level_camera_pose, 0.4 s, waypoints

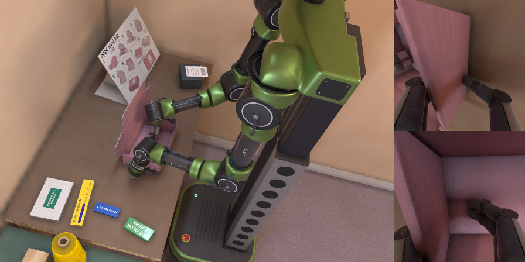R 4 1355 1024, 0 100 2, -23 2 -97, 48, tips 0 -42 145, 12 24 144, -12 23 144. L -63 1343 817, -4 84 54, -36 49 -79, 20, tips 0 12 141, 12 -25 148, -12 -24 148. Base. Camera 1372, 11 79 61, 99 -14 0
R501839506500600502477502403048t500500500i500500500m500500500 L484836454496584554464549421020t500500500i500500500m500500500 B500500500

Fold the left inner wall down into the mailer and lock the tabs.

R502842506501600503477503403054t500502500i500508503m500508503 L485840453498585553464549420005t500492498i500523493m500522493
